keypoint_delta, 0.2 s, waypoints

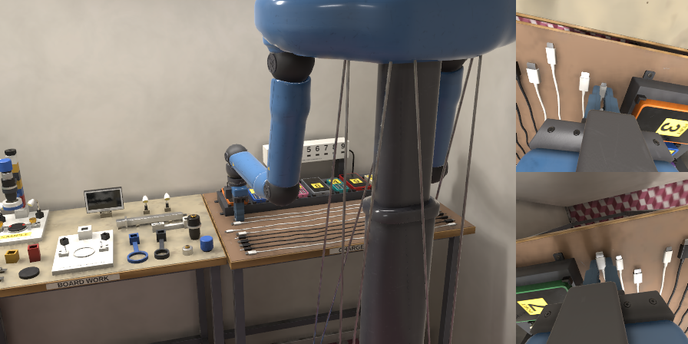R 561 776 1861, 1 100 0, 24 0 -97, 15. L -84 776 1700, 0 100 0, -24 0 97, 11. Base. Camera 1608, -1 34 94, 100 3 0

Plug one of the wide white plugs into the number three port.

R490479500503500486497500514 L500489501504500489497500509 B500500500
